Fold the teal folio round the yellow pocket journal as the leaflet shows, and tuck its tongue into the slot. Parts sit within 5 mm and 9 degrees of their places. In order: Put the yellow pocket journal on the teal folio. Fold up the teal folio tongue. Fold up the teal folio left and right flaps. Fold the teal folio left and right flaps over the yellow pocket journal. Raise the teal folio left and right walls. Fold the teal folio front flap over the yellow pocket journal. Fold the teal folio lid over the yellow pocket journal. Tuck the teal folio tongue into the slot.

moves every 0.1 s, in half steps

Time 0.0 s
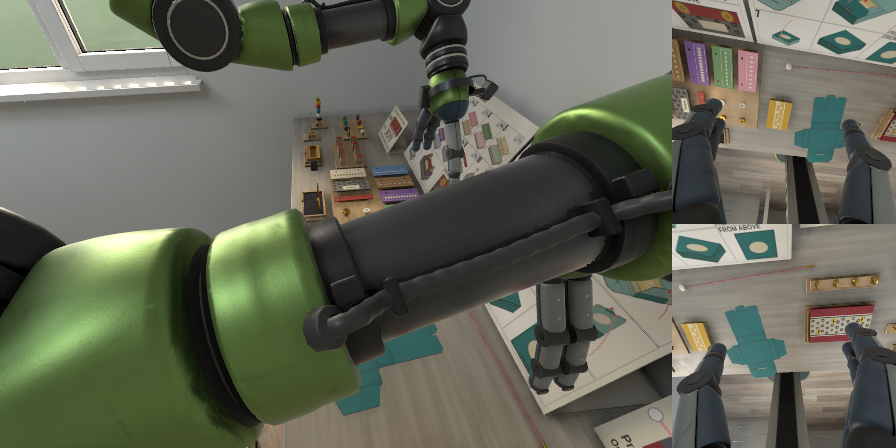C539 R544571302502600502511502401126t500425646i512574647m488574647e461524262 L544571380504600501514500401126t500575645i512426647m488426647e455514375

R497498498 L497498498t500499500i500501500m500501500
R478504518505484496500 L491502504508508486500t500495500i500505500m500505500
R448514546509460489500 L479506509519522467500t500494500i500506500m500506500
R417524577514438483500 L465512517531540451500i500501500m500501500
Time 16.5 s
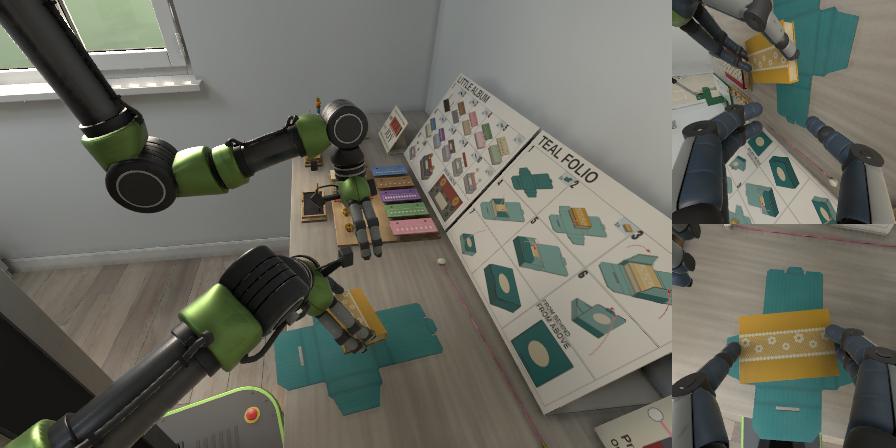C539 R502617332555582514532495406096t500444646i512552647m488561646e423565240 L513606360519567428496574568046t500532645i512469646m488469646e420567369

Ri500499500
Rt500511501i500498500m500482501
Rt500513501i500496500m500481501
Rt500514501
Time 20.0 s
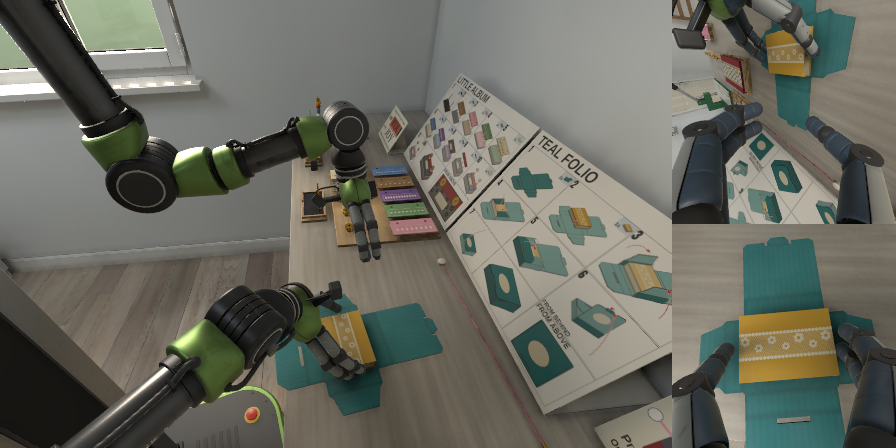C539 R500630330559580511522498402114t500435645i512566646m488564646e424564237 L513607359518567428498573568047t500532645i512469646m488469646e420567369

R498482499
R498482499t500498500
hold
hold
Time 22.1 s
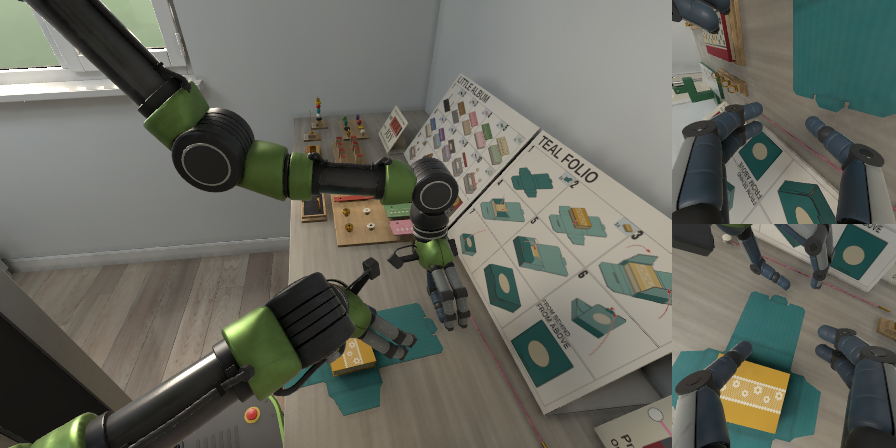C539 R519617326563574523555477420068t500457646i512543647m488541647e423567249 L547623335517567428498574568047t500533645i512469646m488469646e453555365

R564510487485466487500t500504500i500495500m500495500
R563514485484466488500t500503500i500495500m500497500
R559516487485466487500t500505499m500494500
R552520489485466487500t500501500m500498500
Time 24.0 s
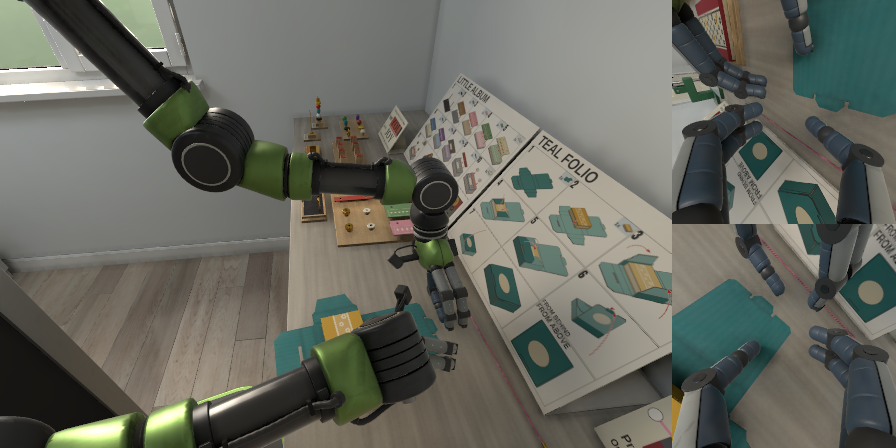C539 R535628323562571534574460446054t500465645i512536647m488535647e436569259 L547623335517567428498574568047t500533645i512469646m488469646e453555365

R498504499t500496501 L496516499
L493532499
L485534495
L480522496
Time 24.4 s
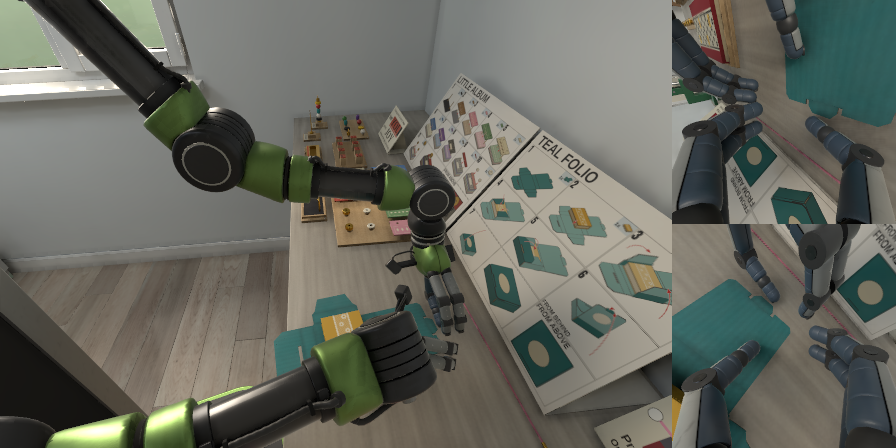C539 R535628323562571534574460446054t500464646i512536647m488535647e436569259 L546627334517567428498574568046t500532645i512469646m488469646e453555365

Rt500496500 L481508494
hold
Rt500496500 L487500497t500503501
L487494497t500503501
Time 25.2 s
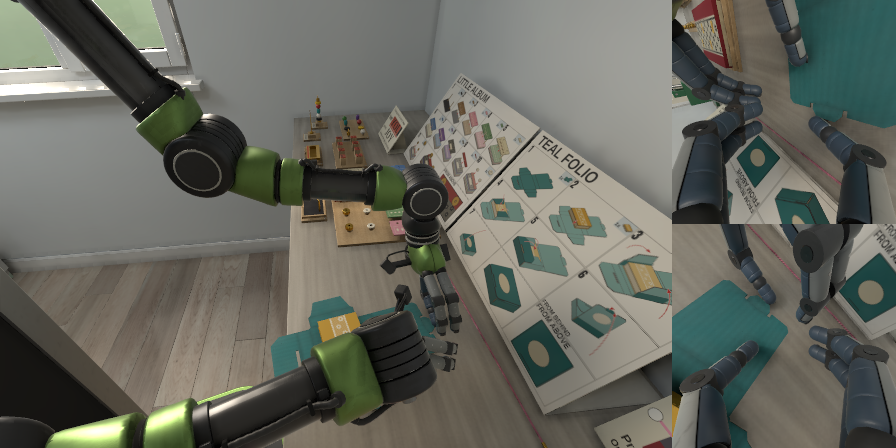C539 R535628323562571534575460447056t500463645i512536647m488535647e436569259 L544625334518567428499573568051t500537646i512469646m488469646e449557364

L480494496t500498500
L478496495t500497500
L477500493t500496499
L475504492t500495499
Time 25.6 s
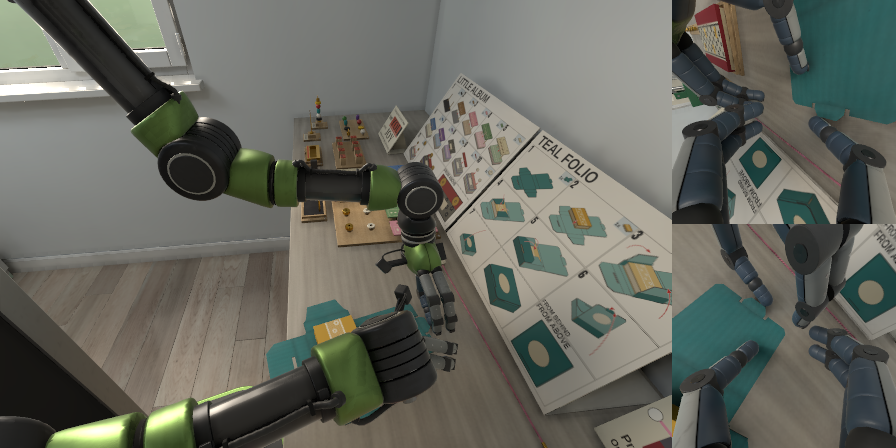C539 R535628323562571534575460447056t500463645i512536647m488535647e436569259 L541624334518567428499573568049t500535646i512469646m488469646e447558364

L474510493
L481510494t500498500
Rt500498501 L487510497t500500501
Lt500501500
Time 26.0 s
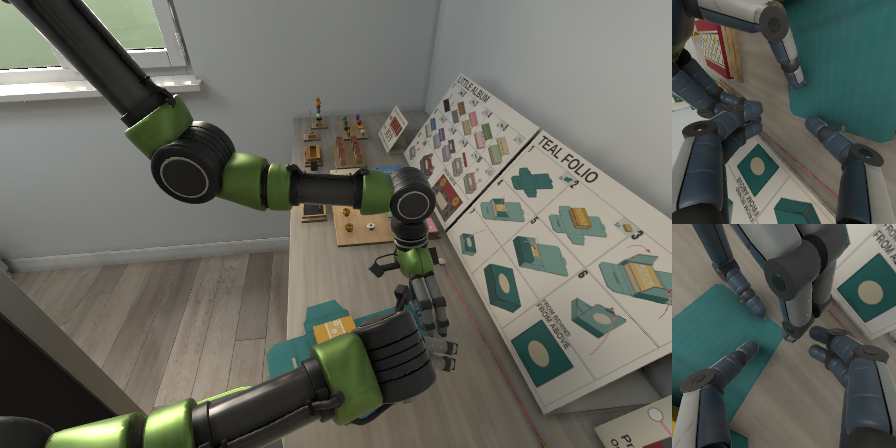C539 R535628323562571534575460447055t500463646i512536647m488535647e436569259 L538626333517567428498574568046t500532645i512469646m488469646e444560364

Lt500501500
hold
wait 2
L506488508500490500500t500502500
R500508500 L514480515500480500500
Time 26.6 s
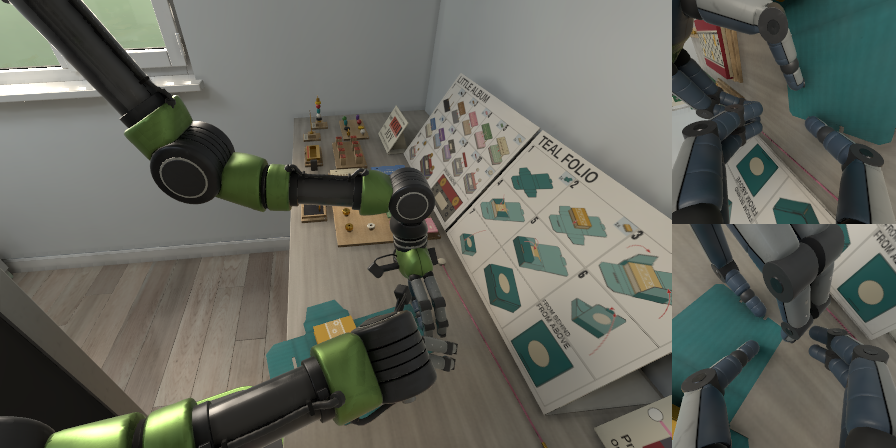C539 R535628323562571534575460447055t500463646i512536647m488535647e436569259 L538626333519567428497574568047t500533645i512469646m488469646e444560364

Rt500498500 L528482519
L534494519
L529512512498494499500
L516524506
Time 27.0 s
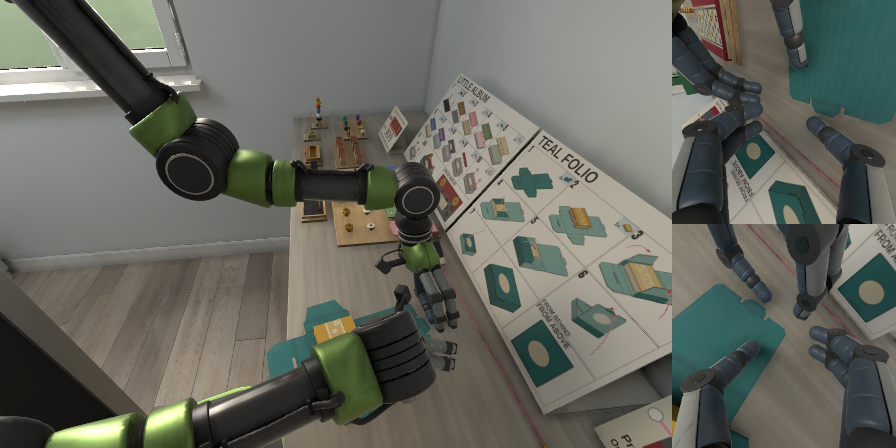C539 R535628323562571534575460447055t500464645i512536647m488535647e436569259 L543625335524567429492574567048t500534645i512469646m488469646e446559365

L506522502
hold
Rt500497501
Lt500502501
Lt500503501
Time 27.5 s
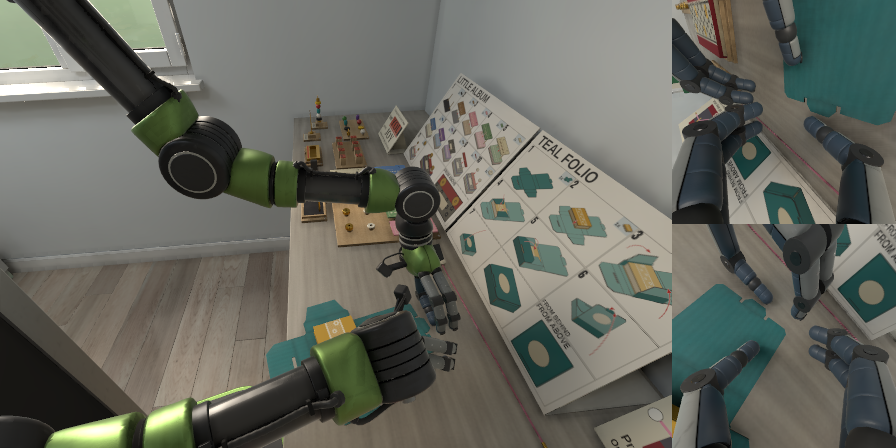C539 R535628323562571534575460447055t500464645i512536647m488535647e436569259 L544627336524567429492574567044t500530645i512469646m488469646e447558365

hold
Lt500505501
hold
Lt500506502
Rt500496501
L497504497t500507502
L493504496
L488504495t500508501
L487504494t500508501
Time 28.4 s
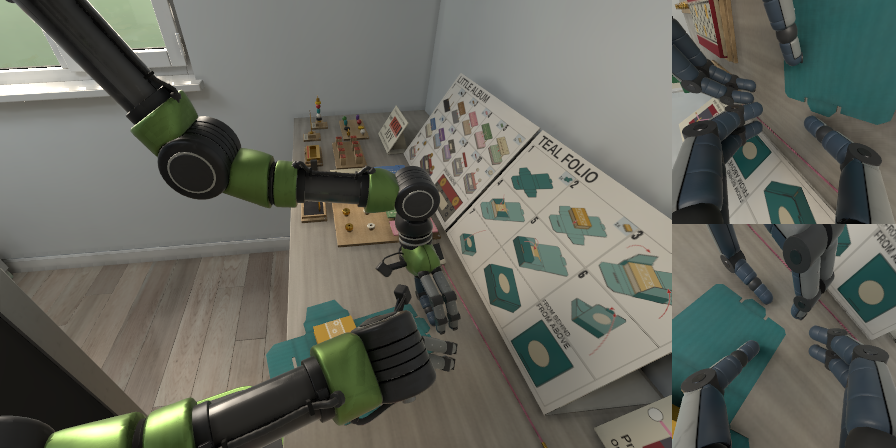C539 R535628323562571534575460447055t500464646i512536647m488535647e436569259 L544627336525567430492574567045t500531646i512469646m488469646e447558365

L482504493t500508501
L484504494
L484504494t500508501
Lt500508500
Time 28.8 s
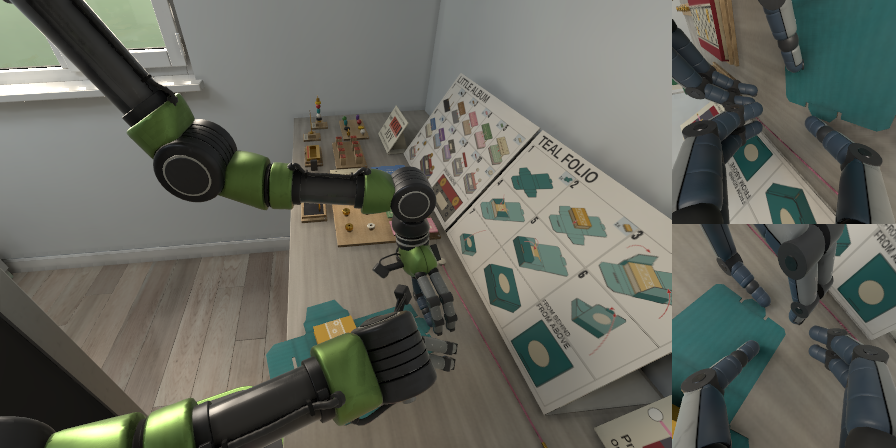C539 R535628323562571534575460447055t500463646i512536647m488535647e436569259 L542626335525566430493574567046t500532646i512469646m488469646e445559365

hold
Lt500508500
hold
Lt500507501
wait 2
Rt500496500 L487508500
R500510500 L486510501
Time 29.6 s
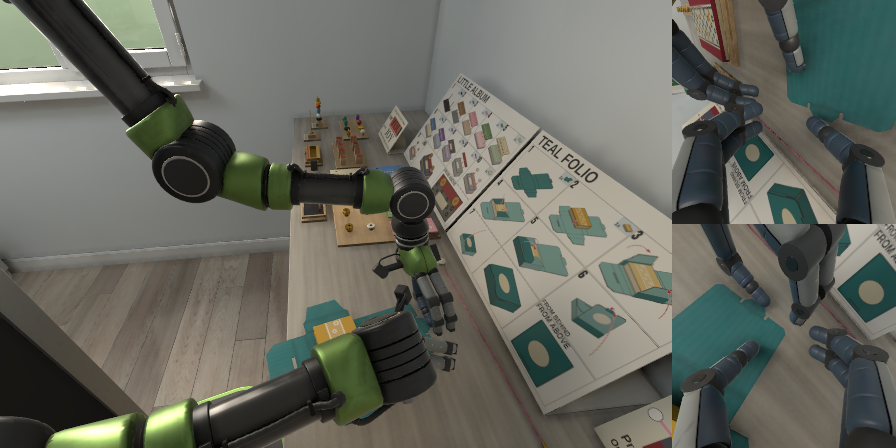C539 R535628323562571534575460447055t500463646i512536647m488535647e436569259 L542626335525566429493574567048t500534645i512469646m488469646e444560364

L484510500t500506501
L483510498
hold
Rt500496501 L483510498
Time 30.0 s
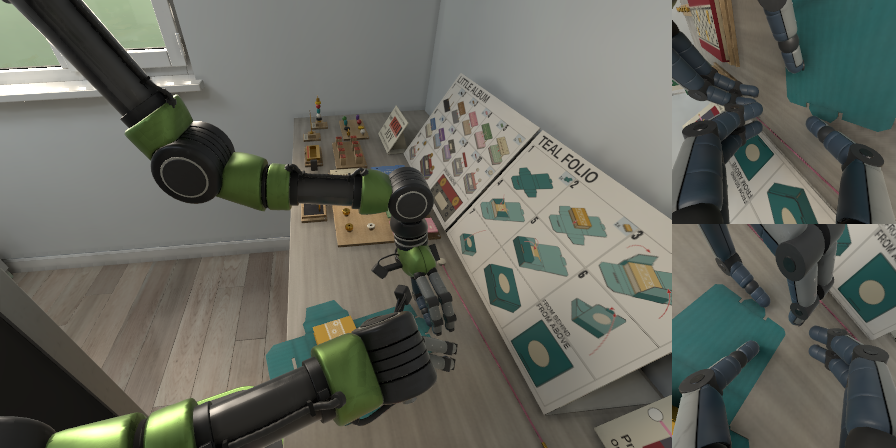C539 R535628323562571534575460447055t500463645i512536647m488535647e436569259 L542626335526566430494574567047t500533646i512469646m488469646e444560365

L483510498500500506500
hold
Rt500496502
hold
hold
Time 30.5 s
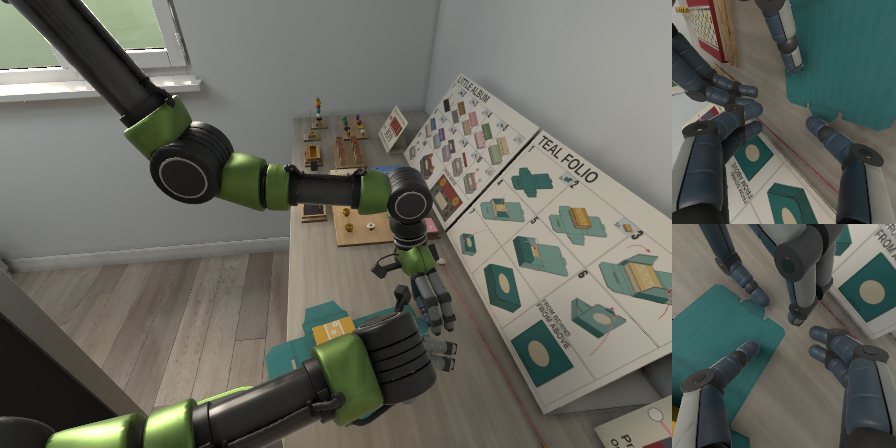C539 R535628323562571534575461447055t500463645i512536647m488535647e436569259 L541626335526567430494574567047t500533646i512469646m488469646e443560364

L490506499
L492502501498498506500
L493498499
L492496501
L490494499
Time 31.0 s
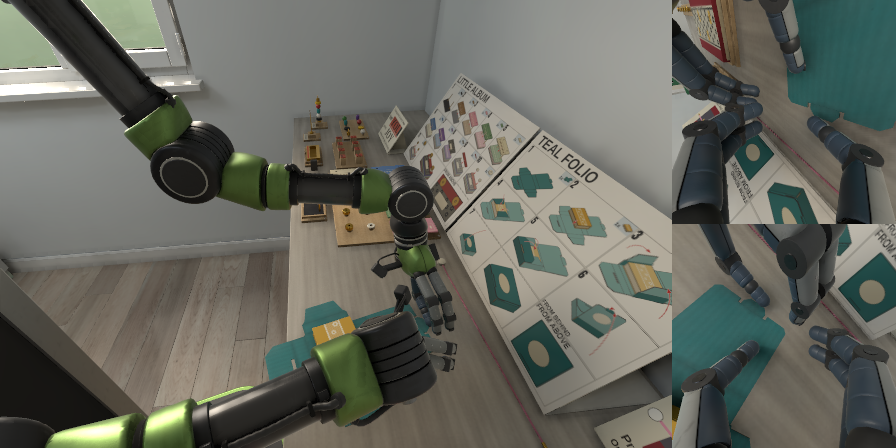C539 R534628323561571534575461447055t500463646i512536647m488535647e436569259 L542626335526566430493574567049t500535646i512469646m488469646e444560365

L489494501t500504500
L487492500
L487492500t500500499
Lt500499499
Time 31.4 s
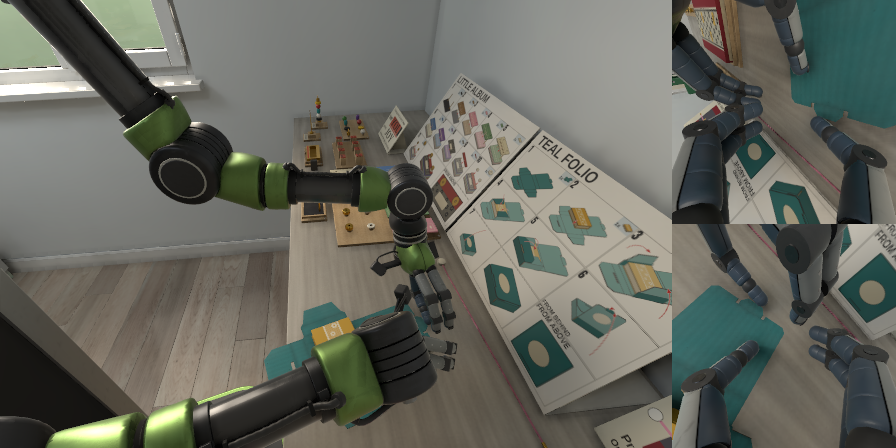C539 R535628323561571534575461447056t500463646i512536647m488535647e436569259 L541624335526566429493574567053t500539646i512469646m488469646e443560365

Lt500497499
R501510498
Rt500497500 Lt500497500
L491502498500498503500t500497500
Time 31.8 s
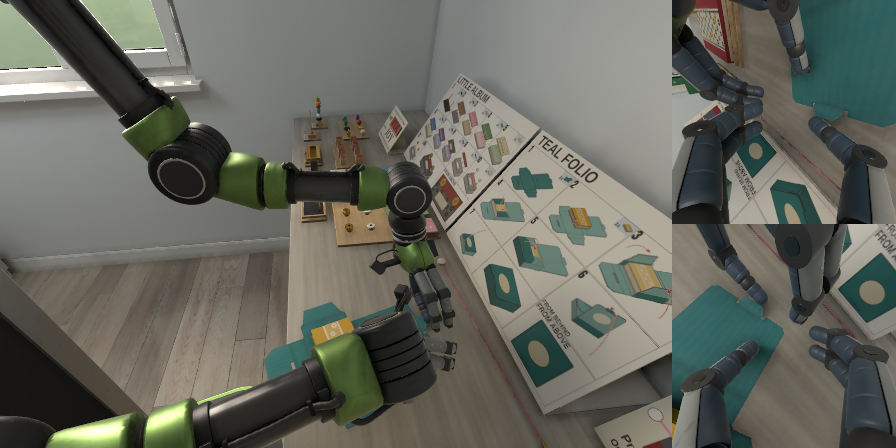C539 R535628323562571534575461447056t500463646i512536647m488535647e436569259 L541624335526566430492574567050t500536645i512469646m488469646e442560365

Lt500497500
hold
Rt500498501 Lt500498500
Lt500498500
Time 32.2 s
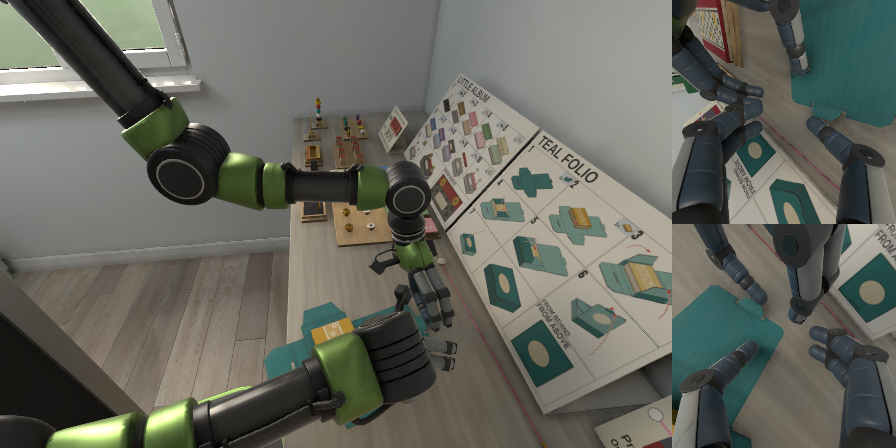C539 R535628323562571534575461447056t500463645i512536647m488535647e436569259 L540624335526567430492574567047t500533645i512469646m488469646e442561365

hold
L494502498499496502500
L491500498499494502500
L489500498
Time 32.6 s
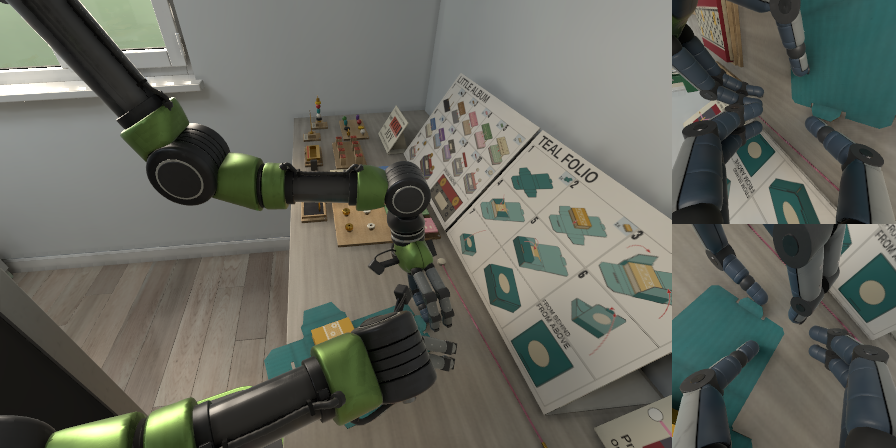C539 R535628323562571534575461447055t500463645i512536647m488535647e436569259 L540624335527567430491574567046t500532645i512469646m488469646e442561365

L487498497500496503500
L485498495
L485500493t500502501
L485502493t500503501
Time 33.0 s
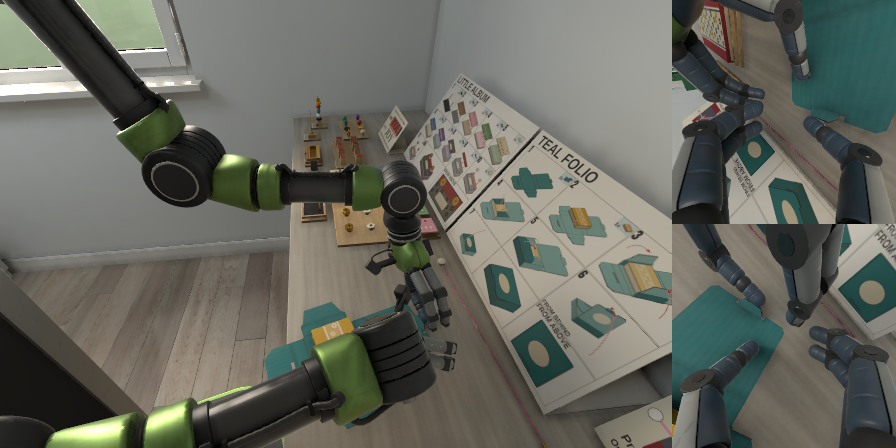C539 R535628323562571534575461447056t500463645i512536647m488535647e436569259 L539623335528567431489573567044t500530645i512469646m488469646e440562364

L487504494499500502500t500504501
Rt500498501 L487506494t500505501
L487508494
L487510494t500506501
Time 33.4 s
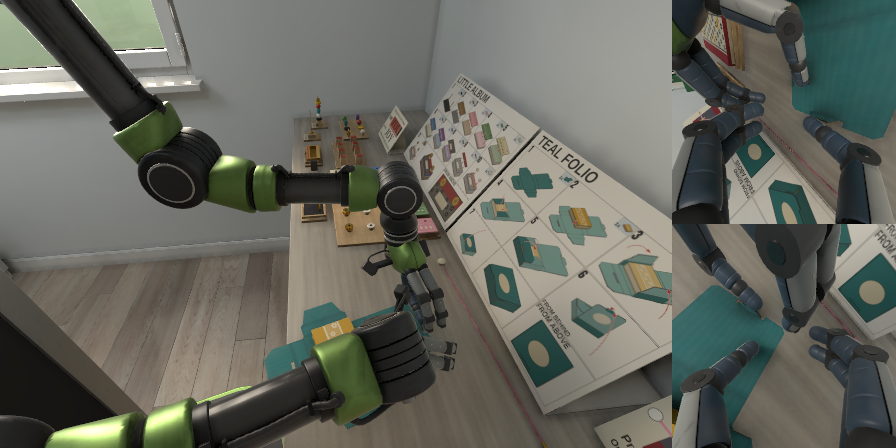C539 R535628323562571534575461447055t500463646i512536647m488535647e436569259 L537623335528567431489573567044t500530645i512469646m488469646e438562364

L487512494t500507501
Rt500498501 L485516493t500508501
L488518492t500509501
L491516495t500510501
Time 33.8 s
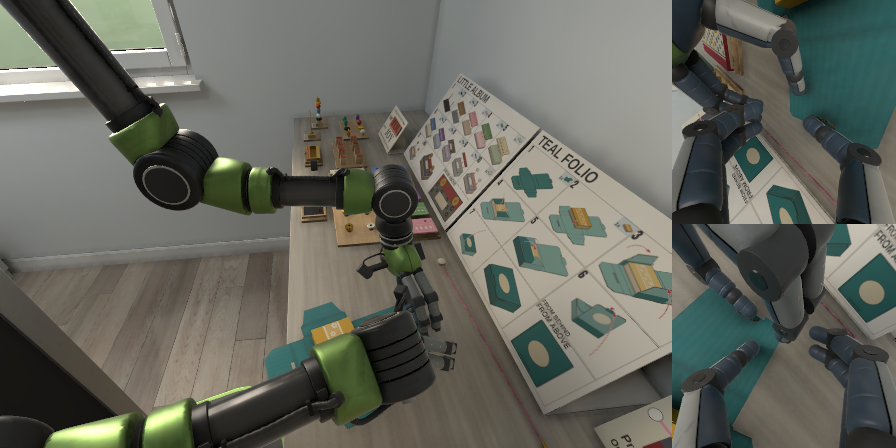C539 R534628323562571534575461446055t500463646i512536647m488535647e436569259 L535624334527567431489573567044t500530645i512469646m488469646e437563364

Lt500508501
hold
hold
R495480496 L502482504
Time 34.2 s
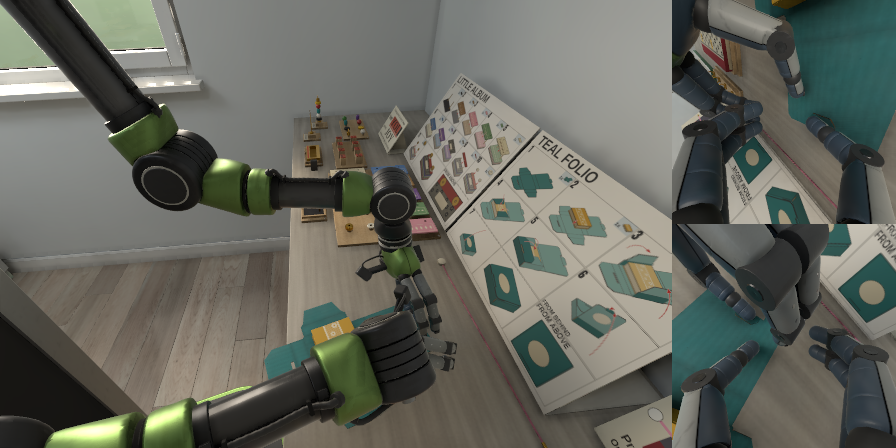C539 R535628323562571534575461446055t500463646i512536647m488535647e436569259 L535625334528567431489574567047t500533645i512469646m488469646e436563364

R489456491495498496500t500501500i500499500m500499500 L499460510500496500500
R478446476486480488500t500501500 L469450524499476502500
R467452461476458479500t500503499i500498500 L428452535502454501500t500501500
R455468448468440473500t500504499i500496499m500496499 L388466544500436503500t500496499
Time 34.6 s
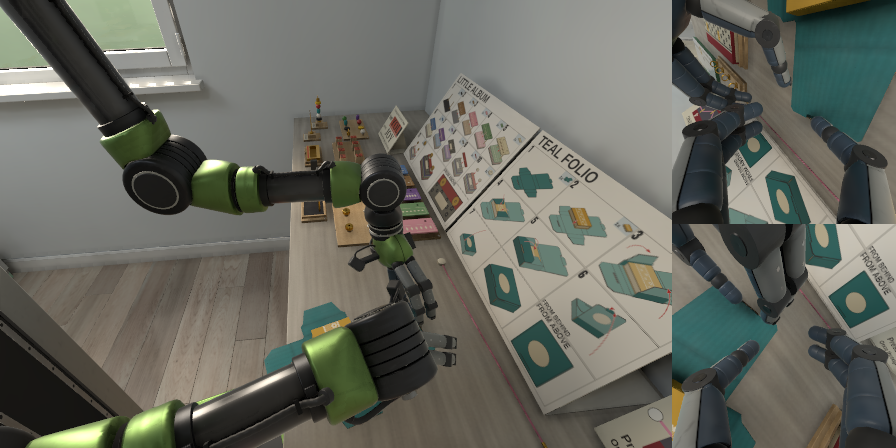C539 R533622321562570535577455455054t500464646i512535647m488535647e432569258 L532620336533567434482573566053t500539646i512469646m488469646e430565365

R447480442464432469500t500503500i500498500m500498500 L370478547502428504500t500494499
R447488439462430467500t500505499i500496499m500496499 L365488550500424503500
R447494439462428467500t500501500i500499500m500500501 L365496550502422504500
R449498440461428469500 L368504550502420504500
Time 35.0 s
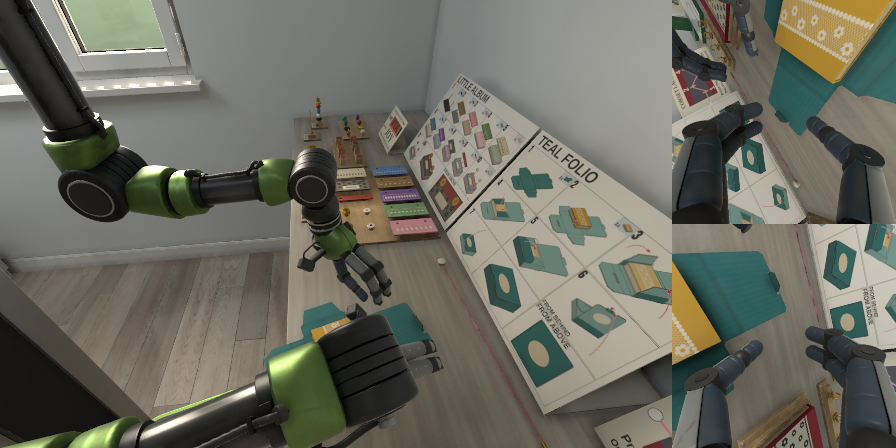C539 R524619311558567546576435499047t500468645i512531646m488532646e425567255 L511617345557569455454572552048t500533645i512469646m488469646e404569365

R449500440461428469500 L372512548502420504500
R447502442461430469500 L381524543500420503500
R449506446461428469500 L398532536502424501500
R455512451459428468500 L429528524502442501500
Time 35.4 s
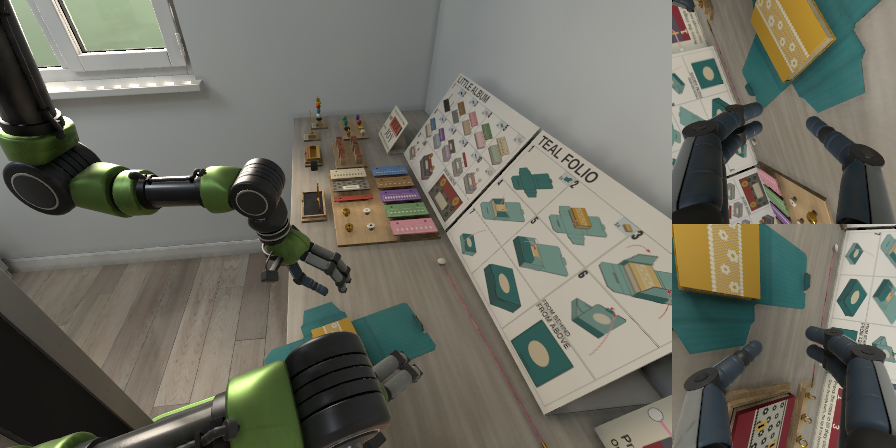C539 R516620302551568553557427539048t500467645i512532646m488533647e417566254 L494621352569570482436571530047t500533645i512469646m488469646e383566368

R463518460461432469500 L461518514
R475518474471450478500
R486512485483470486500
hold
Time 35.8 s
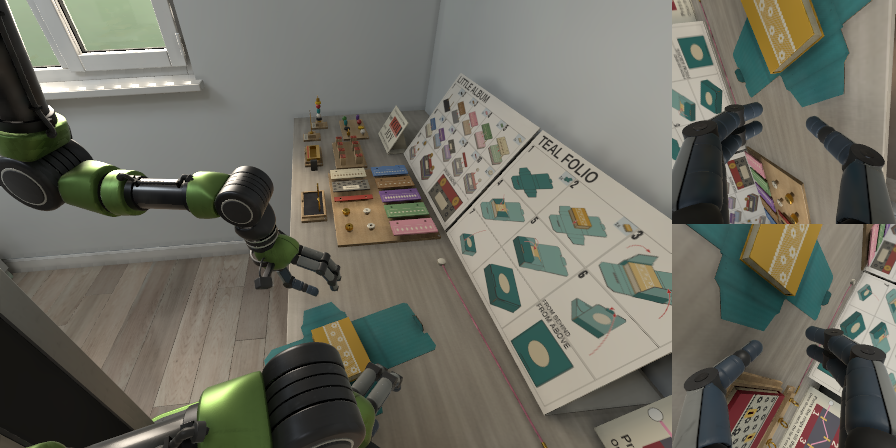C539 R512622298545570555535429562048t500467645i512532646m488533647e412564252 L491622354570570489433571523047t500533645i512469646m488469646e378565370

hold
hold
hold
R496514502500502500500 L501516498500502500500
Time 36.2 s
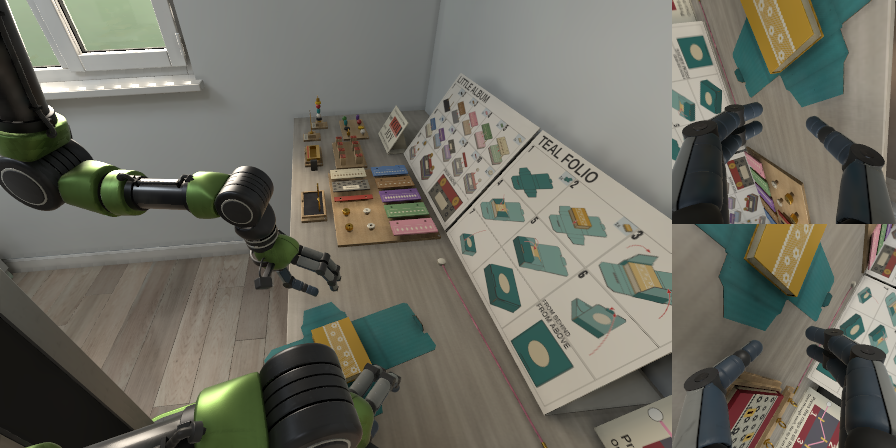C539 R512622298545570555534429562048t500467645i512532646m488533647e411564252 L491623354570570489433571523047t500533645i512469646m488469646e378565370

R493528502500504500500 L504528495500504500500
R492532506 L504532493
R493526508 L503526490
R491514516 L506514484
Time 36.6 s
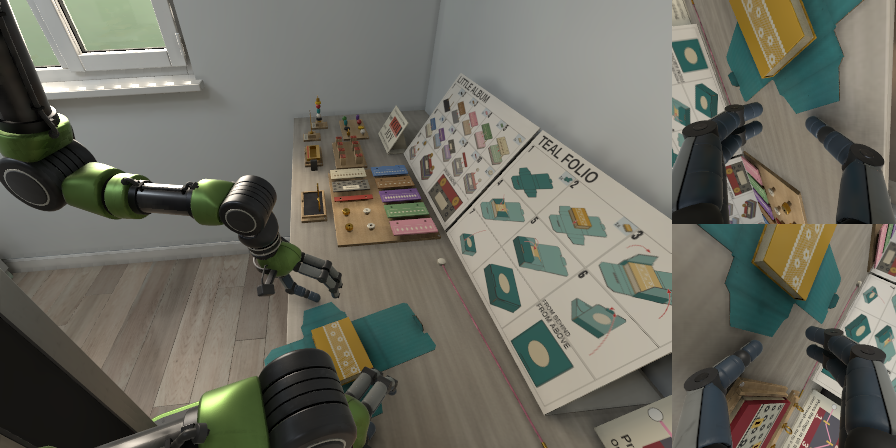C539 R511627299546570555535430562048t500467645i512532646m488533647e411564251 L491627353570570488433571524046t500532645i512469646m488469646e379566370

R490508521 L508508478
R492502519
R495500512 L505502485t500504501
R495492509502500501500 L503494490
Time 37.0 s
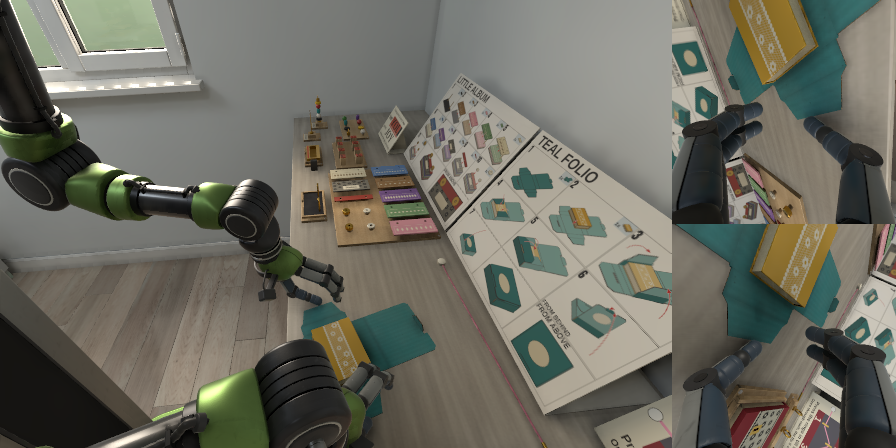C539 R510627301546571554534430562049t500467645i512532646m488533647e412564250 L492627351570571489433570525045t500531645i512469646m488469646e381566370

R495486509 L505486488t500505501
R494478513 L505478485t500504501
R493472515t500503500 L504472483
R492470519t500505500 L507470480
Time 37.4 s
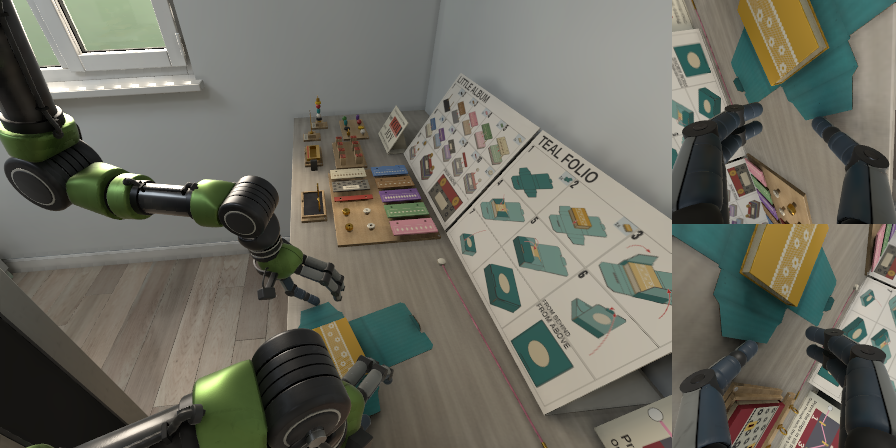C539 R510624302546571554535430563054t500461646i512532646m488533647e412564249 L492624350569571489433570525055t500541646i512469646m488469646e381566370

R489472525t500507500 L509470474t500494500
R487478531t500509499 L513474466t500490500
R484484537 L517480462t500487499
R488494535t500506499 L516490463
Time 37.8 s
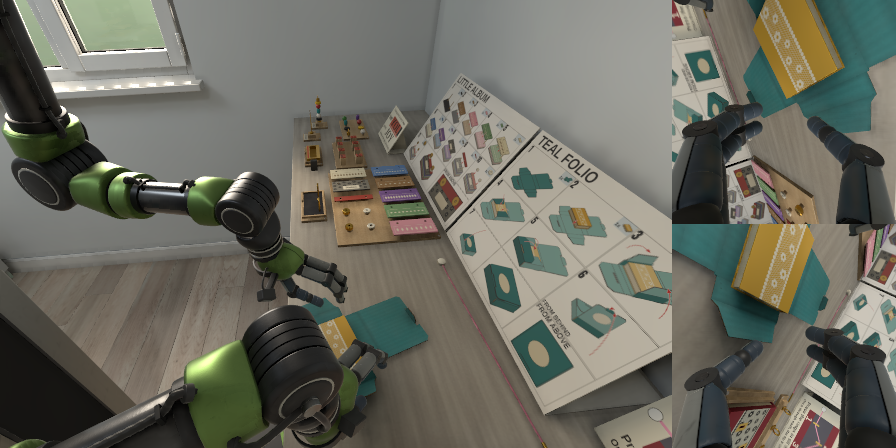C539 R508620306546571554535430562047t500469645i512532646m488533647e413564247 L494621345570571488433570525047t500533646i512469646m488469646e384567371

R491494529t500503500 L512494471t500498499
R492498525 L508498475
R490500521t500500501 L506500481
L503500487
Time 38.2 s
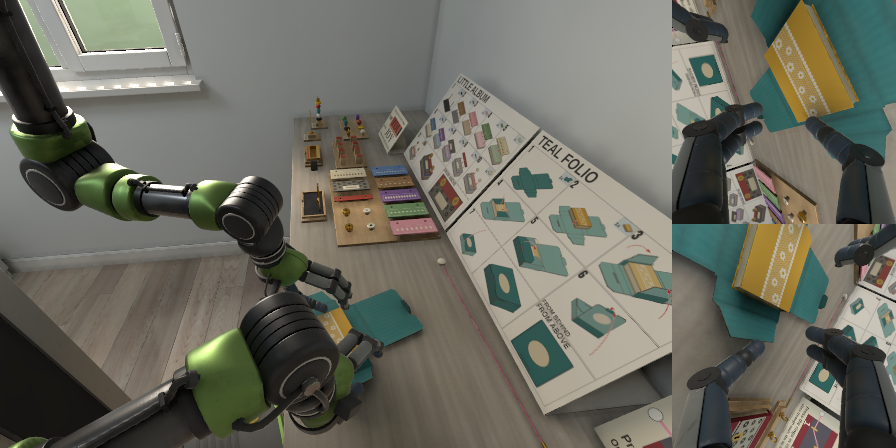C539 R507620310546570554535430562046t500470646i512532646m488533647e414564245 L496620342570570488433570524047t500533645i512469646m488469646e386567371

Rt500499500
Rt500499500
hold
Rt500499500
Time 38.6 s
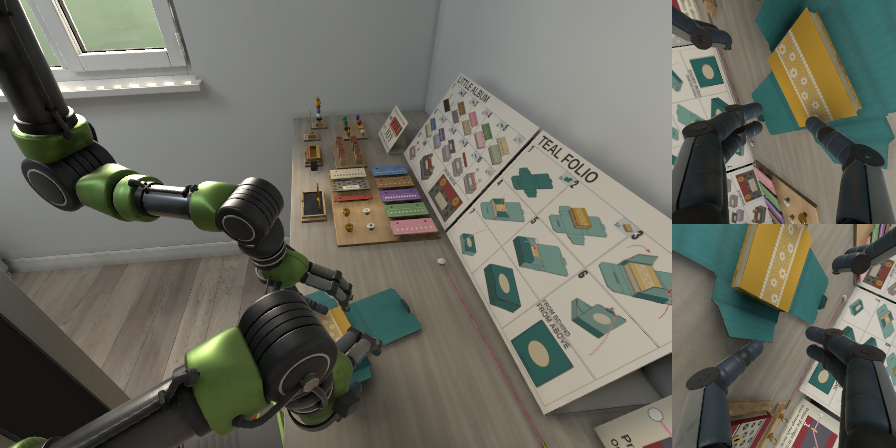C539 R507620311545570555535429562047t500468646i512532646m488533647e415564245 L496620341570570488433571524047t500533645i512469646m488469646e387567371

hold
Rt500499499
hold
R500500500t500499499 L496500505
R507504501500494500500t500499500 L487496528500494500500
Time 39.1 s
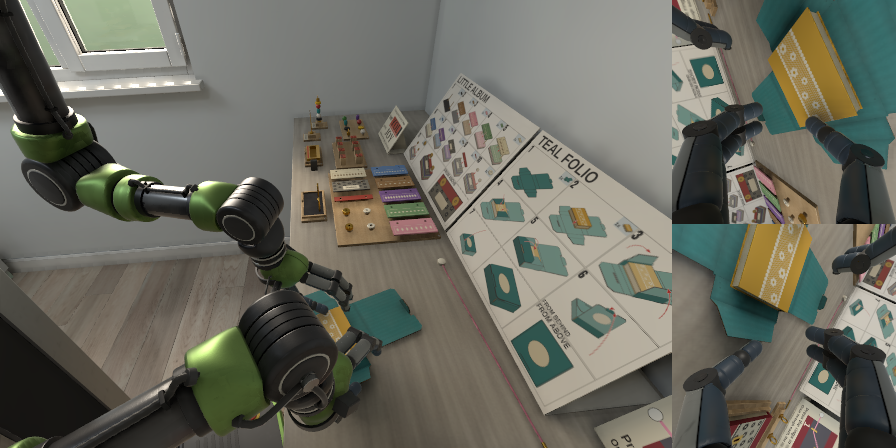C539 R507620311545570555535429562048t500467645i512532646m488533647e415564245 L496620341570570488433571524047t500533645i512469646m488469646e387567371

R513510500500490500500 L473492556500490500500
R513518498500490500500 L461494582500488500500
R510524495t500501500 L453502597
R505526491 L459516591
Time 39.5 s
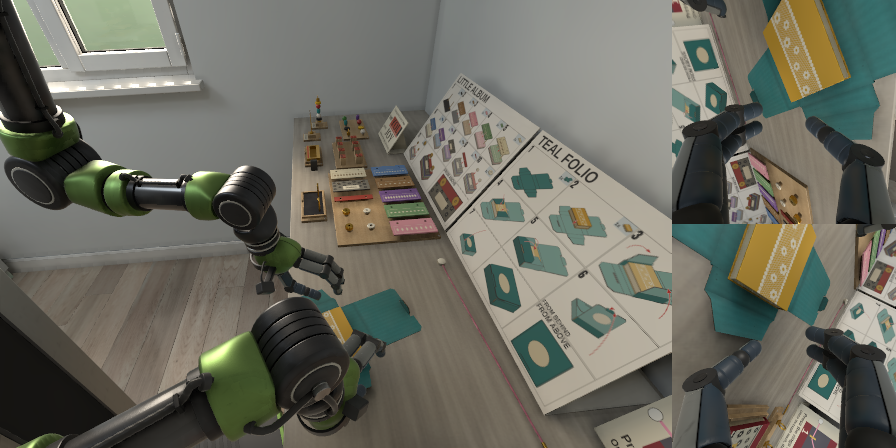C539 R509623311543570557532429563049t500466645i512532646m488533647e416565247 L491620351570570491432570521047t500533645i512469646m488469646e380566371

R503526490 L465530575
R503522487 L477540549
R503518487 L485542527
L494532510
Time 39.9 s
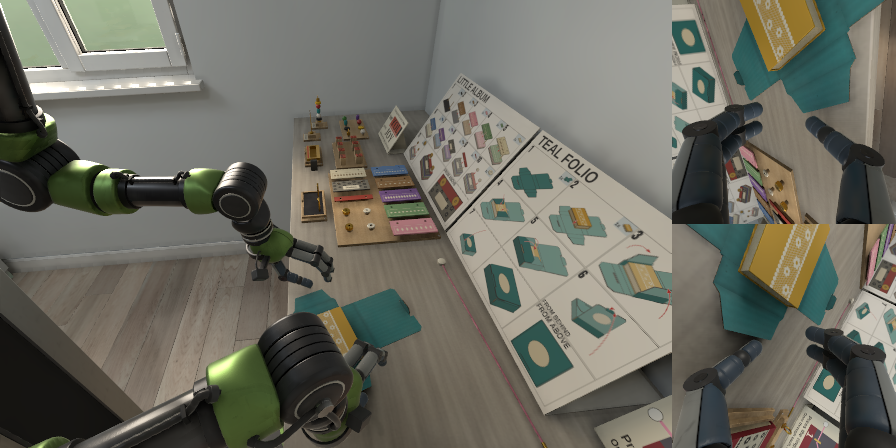C539 R509626309543570557532429563048t500467645i512532646m488533647e416565248 L487625361571570491432571520047t500533645i512469646m488469646e374564367

R501506496
hold
hold
Lt500502501
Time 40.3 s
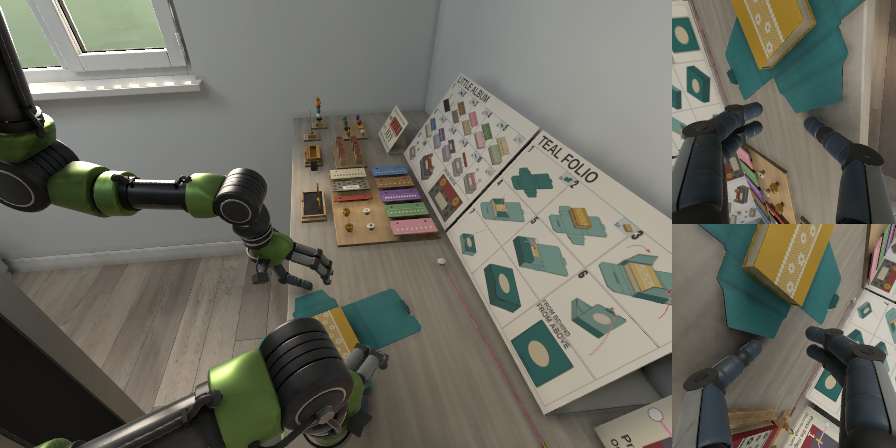C539 R509627308543570557532429563048t500467645i512532646m488533647e415565248 L487627361570570492432570520045t500531645i512469646m488469646e374564367

Lt500503501
Lt500504501
Lt500504501
Lt500505501
Rt500499500
Lt500506501
R493494502 L500500494500502500500
R485490505500502500500 L499500489
R484490510 L500500484500504500500t500506501
R485492511 L502502483t500506501
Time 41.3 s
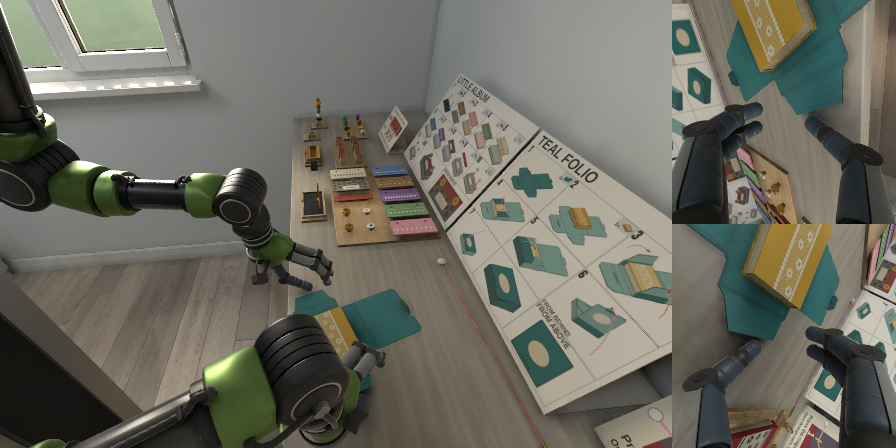C539 R508626309543570556533430563049t500467645i512532646m488533647e415564247 L487627360570570491432570521046t500532645i512469646m488469646e374564368

R492496509 L502502486
R496498507 Lt500506501
hold
hold
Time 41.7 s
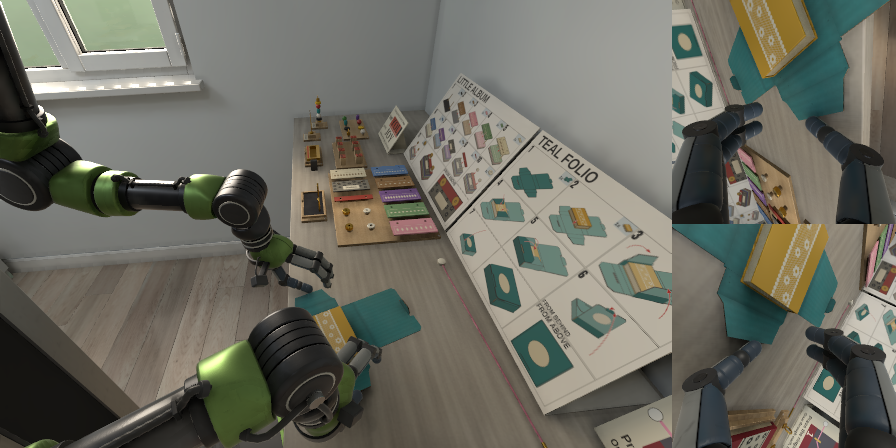C539 R507626310543570556533430563049t500466645i512532646m488533647e415564246 L487626359570570491432570522047t500533645i512469646m488469646e375564368

Rt500501500
Rt500501501 Lt500506501
hold
hold
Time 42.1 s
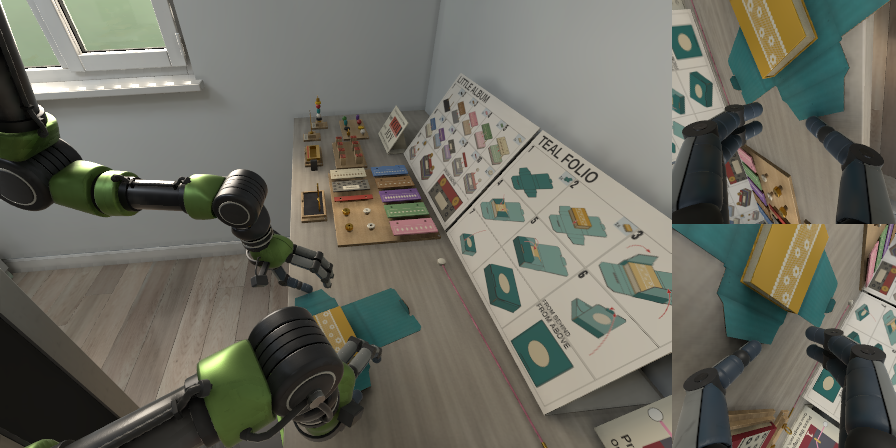C539 R507626310543571556533430563049t500466646i512532646m488533647e415564246 L487626359570570491432570522047t500533646i512469646m488469646e375564368

Rt500502500
R499500502t500502500
R497500503
R498500506 L501504496
R496500507t500502500
hold
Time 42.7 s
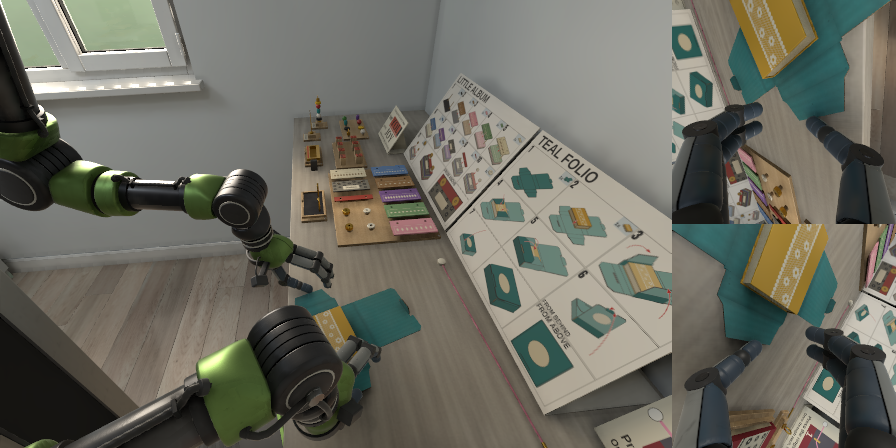C539 R507625311543571556532430563049t500467646i512532646m488533647e415564246 L487626359570571491432570522047t500533646i512469646m488469646e375564368

hold
L498502496
L498498496
L498496496
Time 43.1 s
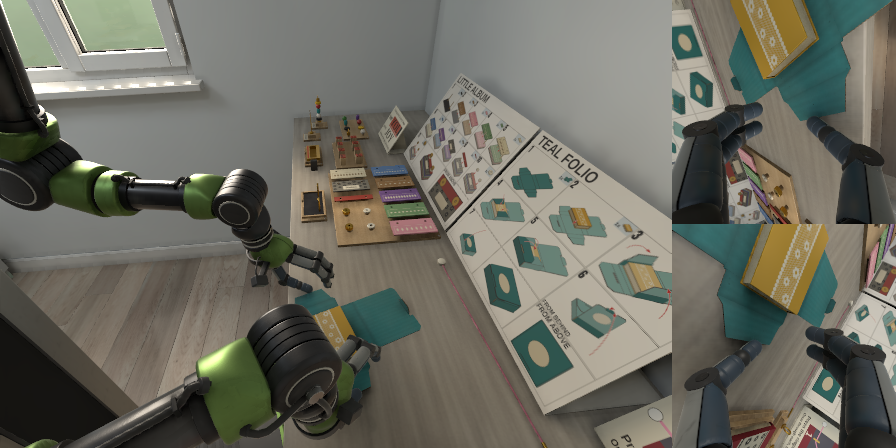C539 R507625311543571556532430564049t500467646i512532646m488533647e415564246 L487626359570571491432570522049t500535646i512469646m488469646e375564368

Rt500502499 L498494496
L501490496t500503500
L501486496
L502482494t500499500
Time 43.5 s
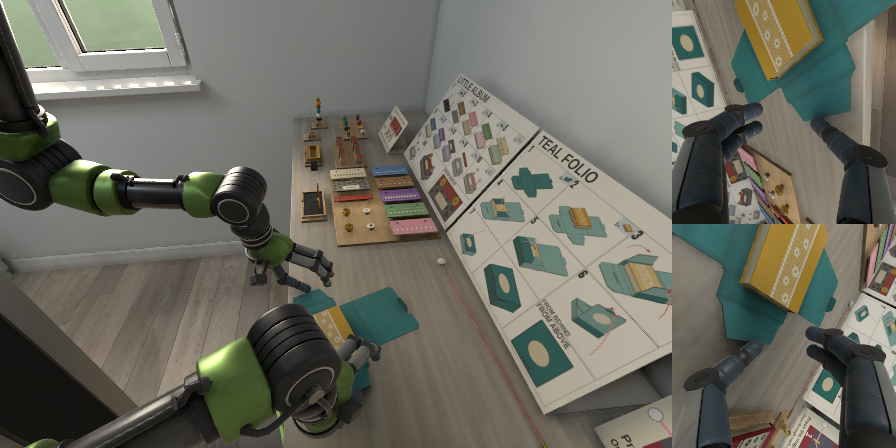C539 R507626311543571556532430563048t500467645i512532646m488533647e415564246 L487625359570571491432570522053t500539646i512469646m488469646e375564368

L504480493
L505480488t500495499
L505480485t500494499
L507480482t500493499
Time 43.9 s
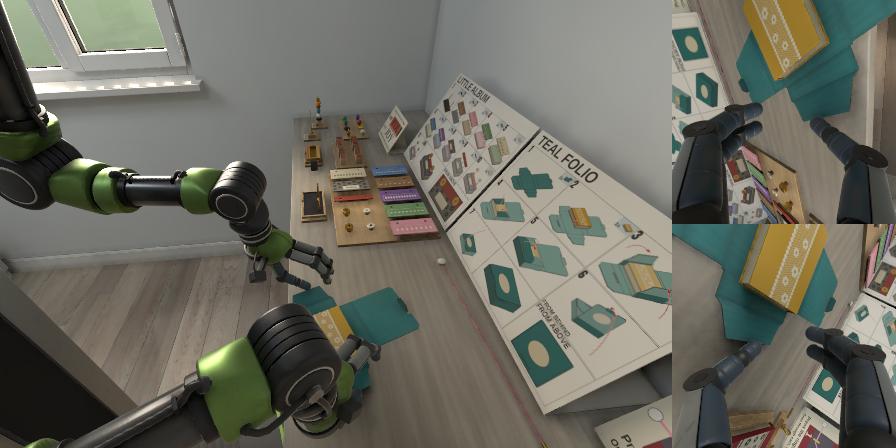C539 R507625311543571556532430563048t500467645i512532646m488533647e415564246 L487622358570571491432570522052t500538646i512469646m488469646e375564369

L508482481t500493499
L511484478t500493500
L511488475t500493500
Rt500502500 L511490478t500494500
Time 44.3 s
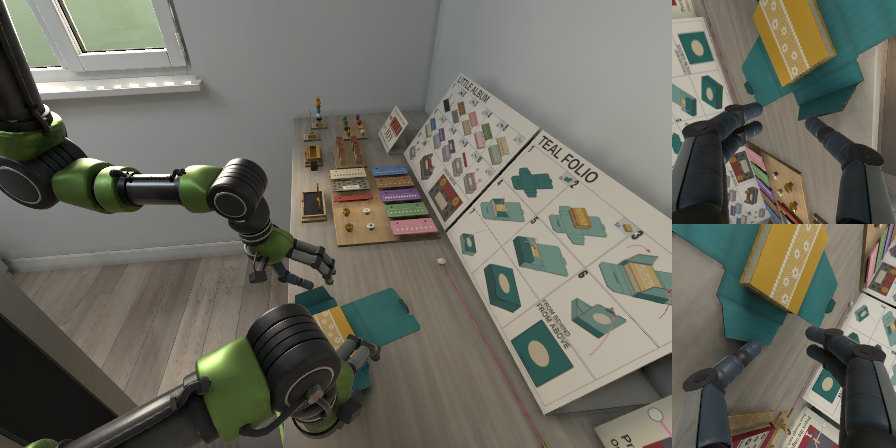C539 R507625311543571556532430564049t500467645i512532646m488533647e415564246 L488620355570571491432570522046t500532645i512469646m488469646e376565370

Rt500502501 L507492482
Lt500499500
L502498494
Lt500501500
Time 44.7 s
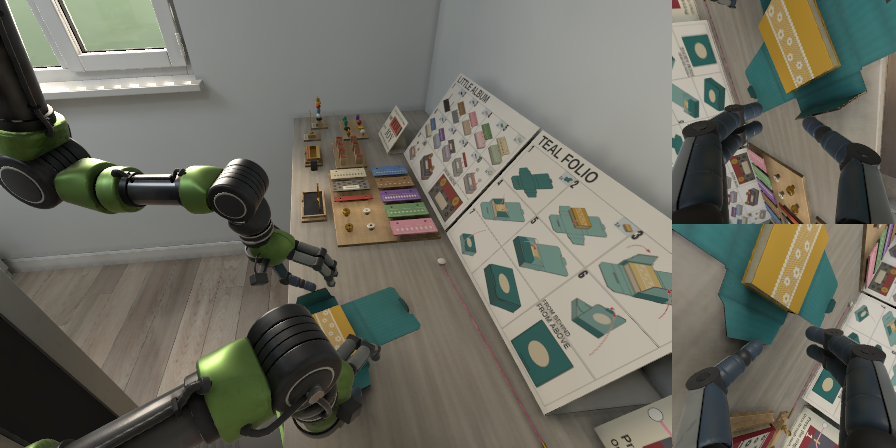C539 R507626311543571556533430563047t500468646i512532646m488533647e415564246 L489619353570571491432570522043t500529645i512469646m488469646e377565370

Lt500502500
Lt500503500
Rt500499500 Lt500503501
Lt500503501
